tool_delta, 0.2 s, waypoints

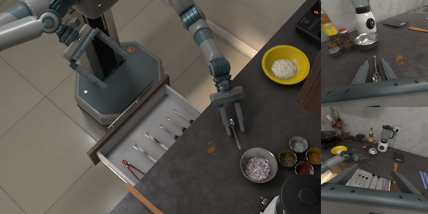R -232 1167 750, 73 56 -38, -46 0 -89, 128. L 205 1523 672, 22 52 -83, -96 0 -26, 46. Camera 1688, -6 89 46, 100 6 0

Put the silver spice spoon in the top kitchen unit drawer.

R500500500500500500500 L492501510500500500500
